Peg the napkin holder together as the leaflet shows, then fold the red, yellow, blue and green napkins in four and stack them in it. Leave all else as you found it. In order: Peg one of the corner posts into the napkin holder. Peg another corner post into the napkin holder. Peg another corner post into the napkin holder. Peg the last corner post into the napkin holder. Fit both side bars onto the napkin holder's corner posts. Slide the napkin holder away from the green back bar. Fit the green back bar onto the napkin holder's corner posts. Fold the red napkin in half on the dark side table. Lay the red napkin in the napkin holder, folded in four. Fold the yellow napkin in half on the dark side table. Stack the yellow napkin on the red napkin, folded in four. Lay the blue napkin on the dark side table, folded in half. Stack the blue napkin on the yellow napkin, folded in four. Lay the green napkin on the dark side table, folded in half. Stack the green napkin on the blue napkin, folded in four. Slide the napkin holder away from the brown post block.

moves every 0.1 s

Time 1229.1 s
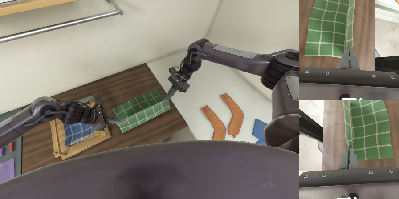C561 R526650334454579460454517587002e596565303 L460650300559580515545483413002e375578232 E492560

hold
hold
hold
hold
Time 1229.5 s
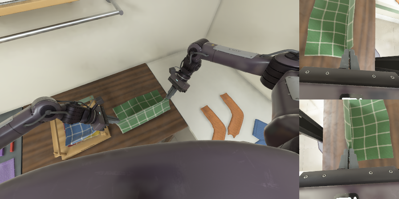C561 R526650334454579460454517587002e596565303 L460650300559580515545483413002e375578232 E492560

hold
hold
hold
hold
R500501502500500499500 L498501502
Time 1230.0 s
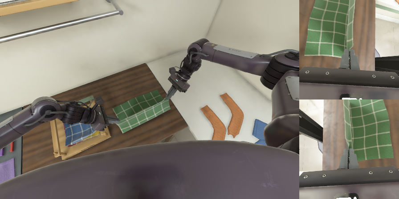C561 R526650334454579460454517587002e596565303 L460650300559580515545483413002e375578232 E492560

R499503505 L497503505499500500500
R497505508499500499500e485498508 L496505508
R497506511e482495510 L496506510499500500500
R497506512499500499500e478498512 L496507511498500499500
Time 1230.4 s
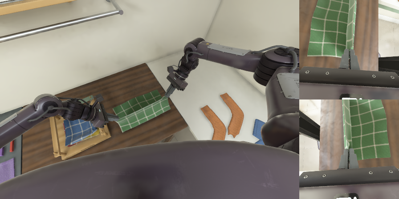C561 R524652338455579459455519587002e591564306 L459652304559579513545481413002e376581234 E492560

R497506511e478500511 L495507511
R497508510500500498500 L495508510
R497508511 L496508510499500501500
R496509510501500498500 L495509510499500502500
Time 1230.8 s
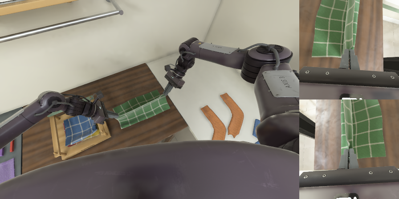C561 R522656343456580459455520587002e582565310 L457656309560579512545479413002e378584238 E492560

R497510510502500498500 L495510510500500503500
R497510510503500498500 L495511509500500503500
R497510509503500498500 L496511509500501503500
R497511509 L495511509500501504500
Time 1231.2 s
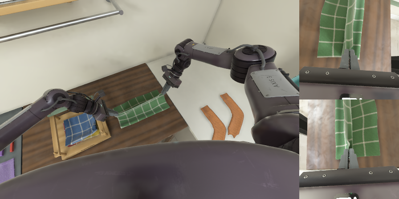C561 R520661348458582461455519587002e575567312 L455661314557582512545481413002e380587241 E492560

R497511509502499498500 L495511509
R497510509503499497500 L495511509500500504500
R496510509504500497500 L495511509500501505500
R497511509505500497500 L495511508499501506500
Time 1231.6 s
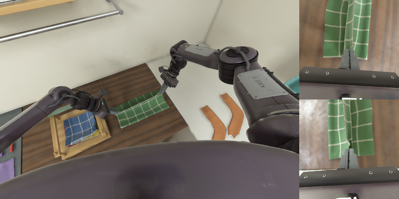C561 R518666352461585464455517588002e566569313 L453666318552585511545484412002e383589245 E492560

R497511509505499496500 L495511508499501507500
R497511509505499496500 L495511509500501507500
R497511509506499496500 L494511509500501507500
R497511508506499495500 L495512508499501507500
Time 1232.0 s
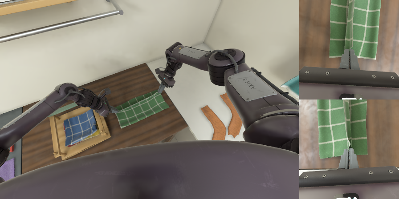C561 R516671357466589470454513588002e560571313 L451671323544589510546487412002e387591251 E492560

R497511508506499495500 L494511509499500507500
R498510508506500495500 L494511509500501508500
R498510507506501496500 L495511509500501508500
R498511506506501496500 L494512508500501508500
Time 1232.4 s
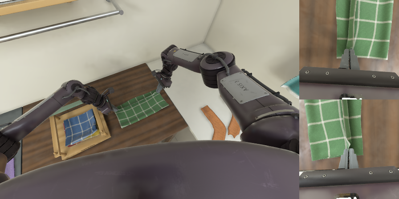C561 R514676361472593477455508589002e554573313 L449676327535593509546492411002e390593256 E492560

R499511506506501495500 L494511508500502508500
R500507504505500496500 L495508506500501506500
R501504502503500497500 L497505503499501504500
R502502500 L498503501
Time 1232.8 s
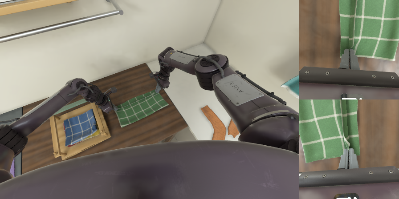C561 R513679363476595482455506589002e551575312 L447679330530595508544494411002e393593260 E492560

L498502499500500502500
hold
hold
R504498496500500500500 L499498496499499500500
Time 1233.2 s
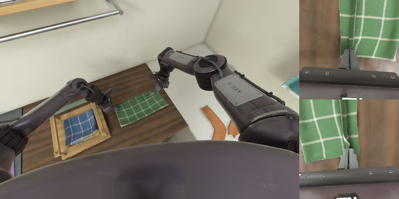C561 R513680364476595482456506589002e550575312 L447680330529595509544495411002e394593261 E492560

R505495494498500501500 L501495494499499498500
R507491491496501501500 L503492491499499496500
R507488489495501501500 L504490489498499495500
R507487488495500502500 L505488488498499495500
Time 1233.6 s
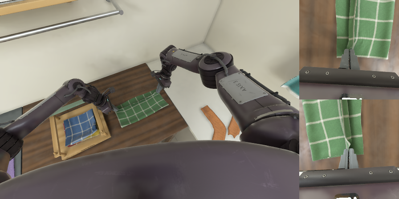C561 R514677361474594477456509589002e553573312 L449676327535594508545490411002e392593258 E492560

R507487488494500502500 L505488488498499495500
R507487488494500502500 L505488489498499494500
R506487488494500502500 L505488490498499494500
R506487488494500502500 L505488489498499494500
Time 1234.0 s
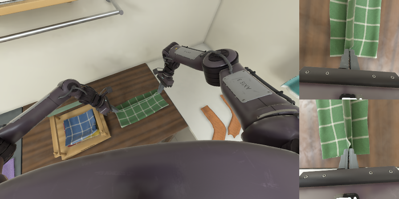C561 R516671357471590469455516588002e555571313 L451671323543590506546484413002e389592254 E492560

R507487488494501502500 L506488488498499494500
R507487487493501501500 L506487488497499494500
R507487487492500500500 L506487488496499494500
R506486487491500500500e485495501 L505488489494499493500
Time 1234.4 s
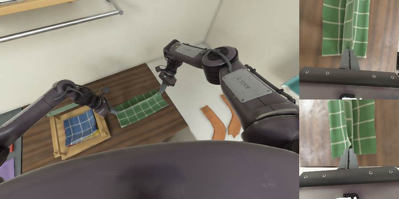C561 R518667353469587461456523587002e555570314 L453666319550586503546477414002e386591251 E492560

R506486486490501499500e487494501 L506488489493499492500
R507487485489502498500e485497500 L506487488493499492500
R506488487490501498500 L506488488494499493500e497494503
R504493491494500499500 L504494493495500496500e498492507
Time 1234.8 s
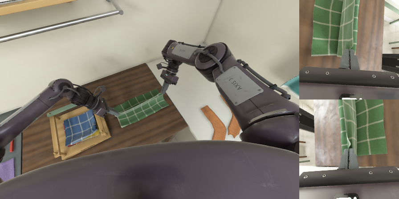C561 R521661348470580448458538582002e550567314 L456661314561579495543462418002e385590250 E492560

R502500496499500499500 L501501499498501500500e502496510
R499507500503499498500 L500507504500501504500
R497512503506498498500 L498511506502501506500
R497513505507498499500 L497512507503502507500
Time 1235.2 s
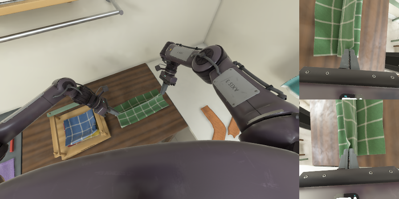C561 R520665350473583451457535583002e548569313 L455665316556583495544465417002e386589254 E492560

R496512506507499499500 L497512507504502507500
R496512505508499499500 L497512508504502507500
R496512505508499499500 L497512508503501507500
R497511506508499498500 L497512508503501507500
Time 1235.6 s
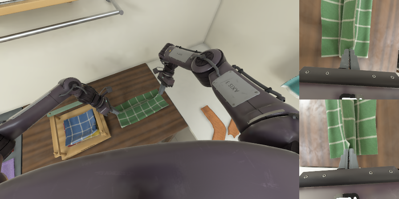C561 R518670353475588459456527586002e548571313 L454670319548588497545473415002e389590257 E492560

R497511505508499498500 L496512507503502507500
R497511505508499498500 L496512507503502507500
R497511505507499498500 L496511508503501508500
R497511505507499497500 L496511508502501508500
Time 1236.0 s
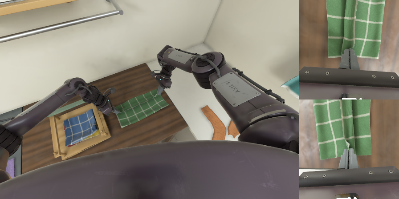C561 R516676357479593470455518588002e548573312 L451676324537593500545482413002e391591260 E492560

R497511505508499497500 L496511508502501508500
R498508503506500498500 L497509505502501506500
R500504502504500499500 L498505503502501504500
R501501500
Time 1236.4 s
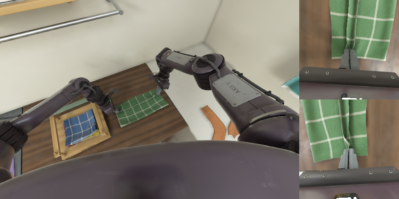C561 R514680359481595477455513588002e548574312 L450680326530595502545488412002e394592263 E492560

R501500498501500500500
hold
hold
hold
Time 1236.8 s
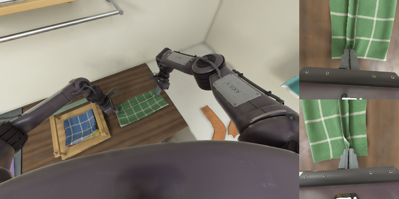C561 R514680359481595477455512589002e548575312 L450680326530595502545488412002e394592263 E492560

R503496496500500501500 L501497497500500499500
R504492493498500502500 L502493494500499498500
R506488490497501502500 L504488491500499497500
R506485488496501503500 L506485490500499495500
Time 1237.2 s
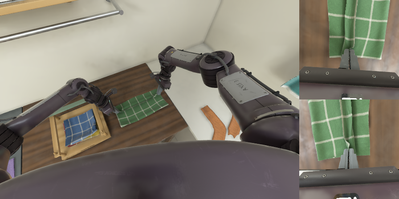C561 R515677357479594475455514588002e554573313 L451677324533594502546486412002e392591260 E492560

R507483488496501504500 L506484489501499494500
R507483488495500504500 L506484488501499494500
R507484488495500504500 L505484489500499494500
R506485488495501503500 L505485489500499494500
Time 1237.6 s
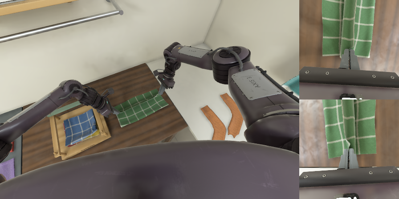C561 R518670353473591468455518588002e562569314 L453670319542590504546482413002e387590255 E492560

R506484489495501503500 L505484490500499494500
R506484489495501504500 L505485488500499494500
R507484487494501503500 L505485488499499494500
R507484486493501502500 L506485487498499493500
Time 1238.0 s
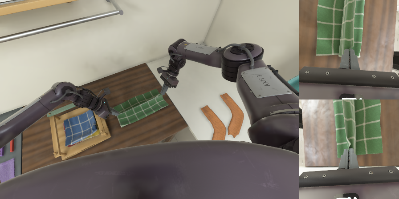C561 R520663348468586461456523587002e568567314 L455663314551586504545477414002e384588250 E492560

R507485487492502502500e499492502 L506485487497498492500
R507485487491502502500e497488502 L506485487496498492500
R508485487492502501500e499490502 L506485487496498493500
R508485487492502501500e499491502 L506485487496498493500
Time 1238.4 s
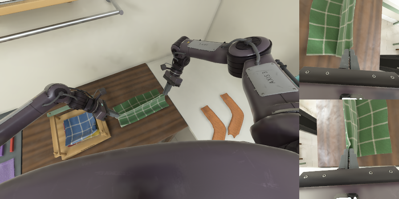C561 R523657343465580452458533585002e570562314 L458657309560580501545468417002e381586245 E492560

R508485486491502502500e497491502 L507485486496498492500
R508485486491501502500e495491502 L506485487496499492500
R508485486492501501500e497492502 L506485487497499492500
R507486486492502501500e497494501 L505486487496498492500
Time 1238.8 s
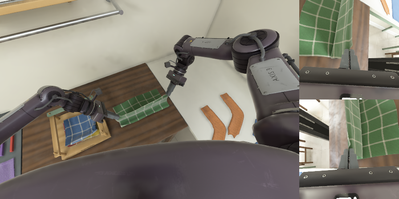C561 R526651339462573444459541581002e572558314 L460651305568573499543459419002e379584241 E492560

R507488486491501499500e489494502 L506488486494499493500
R508491486490500497500e482493504 L506491487492500494500
R506495487492499494500e479494504 L506495489491501497500
R504498488494497491500e475495504 L506499490490503500500
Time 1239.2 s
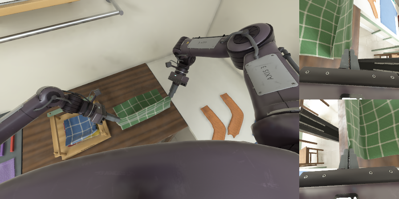C561 R529648333466567434462554575002e568555315 L463648299574566490539446426002e378584240 E492560

R503501490499494490500 L507501492491506505500
R501501491503493491500 L506502494494507508500e509502528
R501501493503494493500 L505501497496506508500e507496525
R501501494502496495500 L504500498497504505500e506498518
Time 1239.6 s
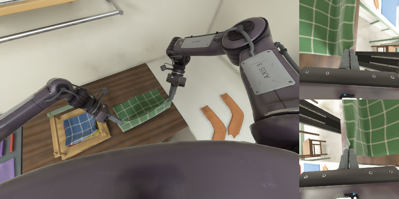C561 R529648331480572433462558573002e563552316 L465648297566572478538443428002e382584249 E492560

L502499498499502503500e503499510
L501500498500501501500
hold
L501499499
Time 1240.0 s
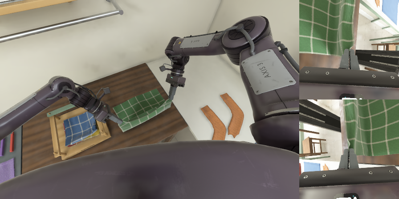C561 R529648330482572433463558573002e563551316 L465648297565573477538443427002e382584251 E492560

hold
hold
R501500497 L501499499
L502499499
R501499497
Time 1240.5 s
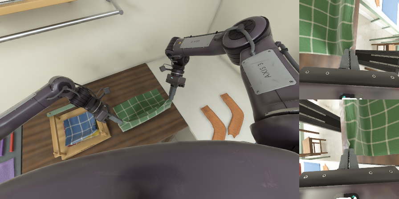C561 R529648330482572433463558573002e563551316 L465648297565573477538443427002e382584251 E492560

hold
hold
hold
hold
R501500498503500502500 L500500499503499500500
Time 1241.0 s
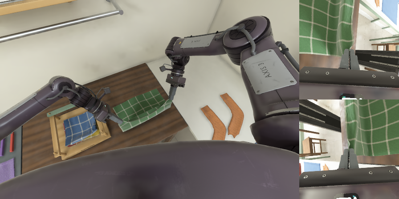C561 R529648330482573434462557573002e563551316 L466648297565573477538443427002e382584251 E492560

R501500498505500505500 L499500499507499501500
R502500499508501508500 L500499499511499502500
R501499499510501510500 L500499499514499503500
R501499500511501511500 L499500499515499503500
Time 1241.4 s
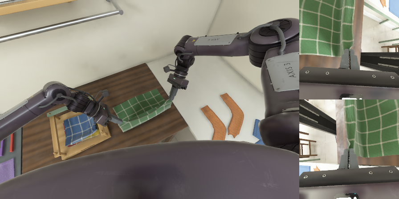C561 R529648330472578444457542580002e578551313 L465648297562578491541458419002e379582245 E492560

R501499501511501511500 L499500500515499502500
R500499501511501511500 L498499501515499502500
R500499501511502511500 L498499501516499503500
R500499502511502511500 L498499500516499503500
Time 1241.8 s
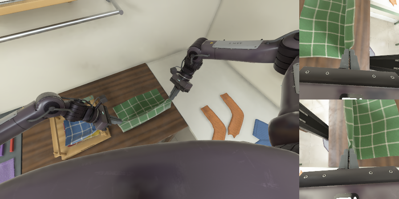C561 R529648331458580458453521586002e594552306 L464648298559580511543480412002e375577237 E492560

R501498501511501511500 L499498499515499503500
R501498501511501511500 L499498500515499502500
R500498501511501511500 L499499500515499502500
R500499501511501511500 L498499500515498503500
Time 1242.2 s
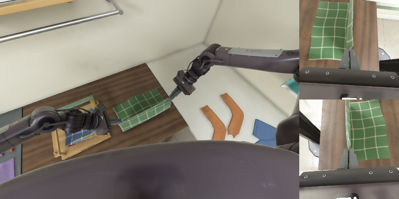C561 R529648332446578470453501588002e605553298 L464648298557578527544499410002e372572230 E492560

R500498501511501511500 L498498500516498503500
R501498500512501510500 L499498500515499504500
R501498500512501509500 L499499500515500505500
R501500500513501508500 L499500499514500505500
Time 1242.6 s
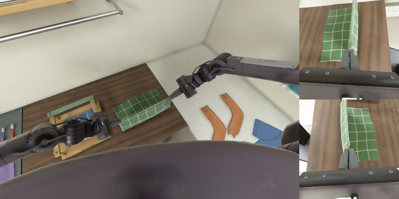C561 R529647333433573486456476586002e613556289 L463647299551572547545524414002e371568224 E492560

R500500500514500508500 L499500499514500506500
R500500499513500507500 L500500499514500507500
R501500499513500507500 L500500499514500507500
R501500499514500507500 L500500498514500507500
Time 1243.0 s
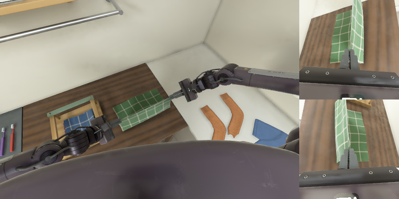C561 R529648333425566500459454579002e619557282 L463647299544566561541546421002e371569222 E492560

R500500499514500507500 L500500498514499507500
R500499499514500507500 L500500499514499507500
R501499499514501507500 L499500500514500508500
R500499499514500508500e504501492 L500499500514500508500
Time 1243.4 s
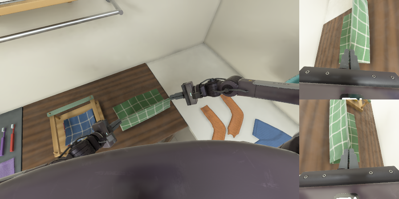C561 R529648333419558511464437569002e622559276 L463648299538558572536563431002e373576219 E492560

R500499498513501506500 L500499499513499507500
R499499498508504500500 L501500499505496507500
R499501496503507494500 L502500498497493507500
R499501496501509490500 L503500498493491506500
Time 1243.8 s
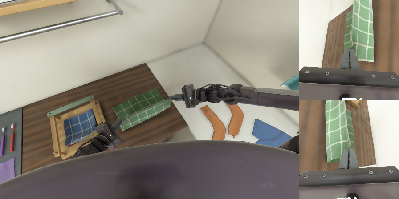C561 R529648332421557524468429562002e623559273 L464648299526557578532571438002e377584218 E492560

R499500496500509489500 L503501498491490506500
R499500496499507491500 L502500498492492505500e513523504
R499500497500505495500 L502499498495495503500
R499499499500502498500
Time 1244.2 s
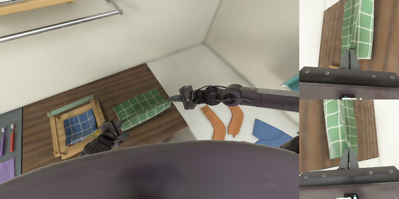C561 R529648331431565531467433566002e624558271 L465648298515566574534567434002e383594219 E492560

R500499499
hold
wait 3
R499499500 L499500499
R498499500
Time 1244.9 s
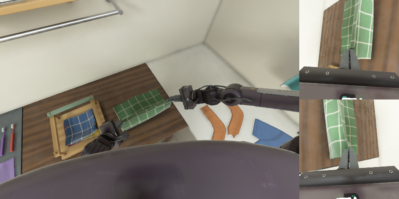C561 R529648331431565531466433566002e624558271 L465648298514565574534567434002e383594218 E492560

hold
hold
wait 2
R499502501497500499500 L499501501498500498500
R498504504494499498500 L497504503495501495500
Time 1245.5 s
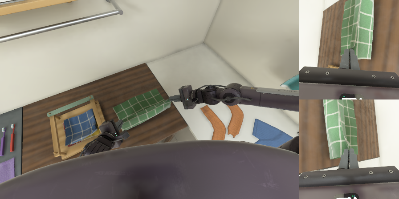C561 R528649332431566530466434567002e624558272 L464648299515566574535566434002e382593219 E492560

R497506507490498498500 L496507506493502492500
R496508508487498497500 L495508507491503491500
R496509508486498497500 L494509506489503490500
R496508508486498497500 L493510505488503489500
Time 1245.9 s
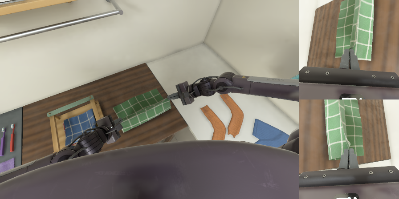C561 R527652335433572517462446575002e619559281 L463651302524571566540555426002e376582222 E492560

R497508507485498497500 L493509505488503490500
R497508508486498496500 L494509506489502490500
R496508509488498496500e477500527 L494509507490501492500
R495509509491499496500e478501524 L494509507490501495500
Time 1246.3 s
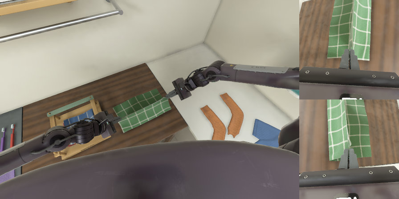C561 R525656339436577497457468584002e611560292 L460656305538577551544533417002e374578226 E492560

R496509508493500495500e479500521 L494509508491501497500
R496510507495500494500e480503518 L495510508492500499500
R496509508496501494500e480503517 L496510508493499499500
R496510508496501494500 L495510508493499499500
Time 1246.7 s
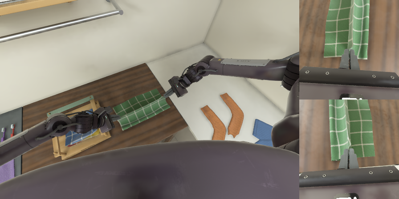C561 R523661343443581490455479587002e602560299 L458661309541581541545521413002e376582230 E492560

R496509509496500494500 L495509508493500500500
R496510508495500494500 L495509508493500500500
R495510508495501494500 L495510508492499499500
R495510508496501494500 L495510508492499499500
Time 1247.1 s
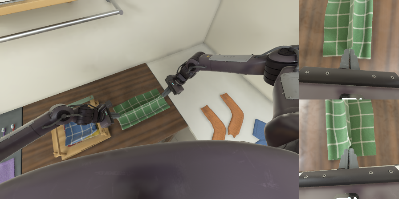C561 R521665347450585484454489588002e593562306 L456665313542585532546511412002e379586235 E492560

R496510508497501493500 L495510508493500501500
R496509509497500493500 L495510508493500502500
R496509509498500493500 L495509508493500503500
R496509509499500493500 L495509508493500503500
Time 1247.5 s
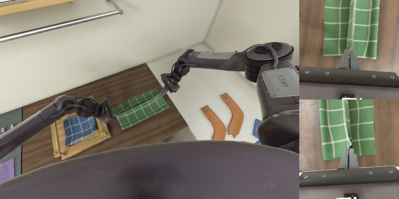C561 R519669351457588480454497589002e581564311 L454669317541588524546503411002e383590242 E492560

R496509509500500492500 L495510508494500504500
R496509509500500492500 L495510508494500504500
R496509509500500493500 L494509509494500504500
R496508509500500494500 L494508510495500504500
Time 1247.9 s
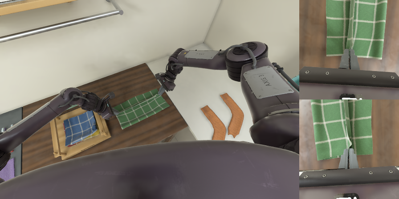C561 R517674355467592479454503589002e569566313 L452674321537592515546496411002e387593250 E492560

R495507510501500495500 L494507510497500504500
R495507511502500496500 L494507510498500504500
R496507511502500496500 L494506510498500504500
R496506510502500496500 L494506510498500504500
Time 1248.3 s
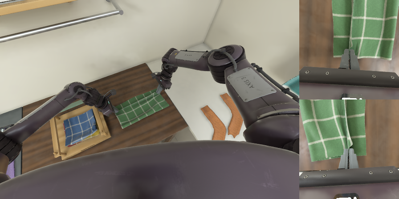C561 R514678361474595480454506589002e558569314 L449678326531594511546495412002e391594256 E492560

R497504507502500497500 L495505508
R498502505502500498500 L496503505499500502500
hold
hold
